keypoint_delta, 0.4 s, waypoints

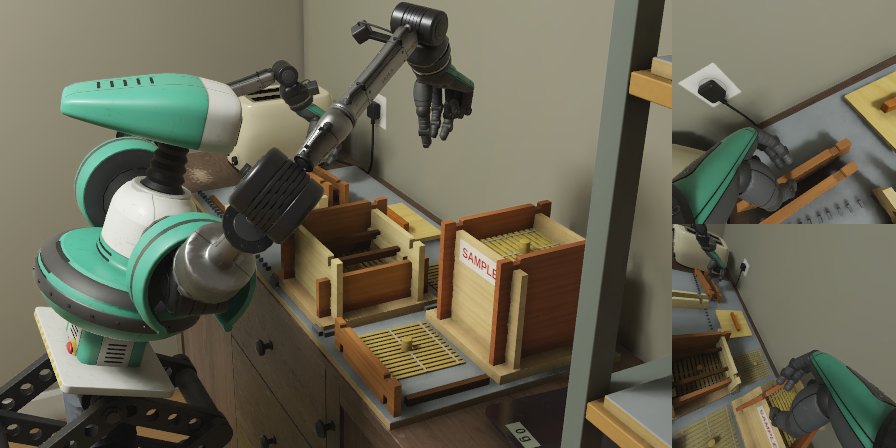R 152 463 1373, -1 100 0, 49 0 87, 31, tips 15 24 124, 24 70 125, 6 69 125, -10 40 66, -21 39 59. L -35 745 2031, -7 97 -24, -85 -18 -49, 20, tips 15 -29 124, 24 -65 125, 6 -65 125, -10 -40 66, -21 -39 60. Base. Camera 842, 0 41 91, 100 0 0

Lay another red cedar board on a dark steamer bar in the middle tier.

R500500500498500496502500504t500500500i500500500m500500500r500500499l500500500 L499531499497500498504501503m500500500r500500499l500500500 B500500500
